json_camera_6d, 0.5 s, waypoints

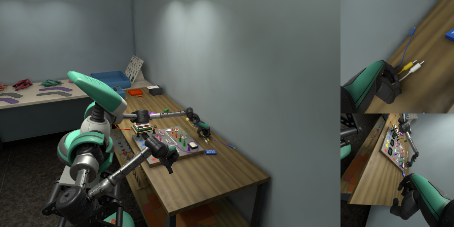R 8 243 1077, 43 82 39, -5 -41 91, 13, tips 18 27 106, 17 67 108, 6 43 74, -10 40 67, -21 39 60. L 240 174 1742, 0 91 40, -100 4 -9, 0, tips 17 -40 107, 19 -52 109, 6 -44 74, -10 -40 66, -21 -39 60. Base. Camera 1667, 0 -91 -41
{"right": {"position": [0.008, 0.243, 1.077], "rotation": [-0.903, 0.407, 0.137, -0.045, -0.407, 0.912], "gripper": 0.013, "thumb": [0.018, 0.027, 0.106], "index": [0.017, 0.067, 0.108], "middle": [0.006, 0.043, 0.074], "ring": [-0.010, 0.040, 0.067], "little": [-0.021, 0.039, 0.060]}, "left": {"position": [0.240, 0.174, 1.742], "rotation": [0.098, 0.401, -0.911, -0.995, 0.042, -0.088], "gripper": 0.000, "thumb": [0.017, -0.040, 0.107], "index": [0.019, -0.052, 0.109], "middle": [0.006, -0.044, 0.074], "ring": [-0.010, -0.040, 0.066], "little": [-0.021, -0.039, 0.060]}, "base": [0.000, 0.000, 0.000]}

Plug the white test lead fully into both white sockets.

{"right": {"position": [0.009, 0.244, 1.077], "rotation": [-0.903, 0.406, 0.136, -0.045, -0.407, 0.912], "gripper": 0.014, "thumb": [0.017, 0.027, 0.106], "index": [0.017, 0.067, 0.108], "middle": [0.006, 0.044, 0.075], "ring": [-0.010, 0.040, 0.067], "little": [-0.022, 0.039, 0.059]}, "left": {"position": [0.239, 0.178, 1.744], "rotation": [0.097, 0.403, -0.910, -0.995, 0.035, -0.091], "gripper": 0.000, "thumb": [0.018, -0.048, 0.102], "index": [0.021, -0.044, 0.103], "middle": [0.006, -0.044, 0.071], "ring": [-0.010, -0.040, 0.062], "little": [-0.020, -0.039, 0.056]}, "base": [0.000, 0.000, 0.000]}
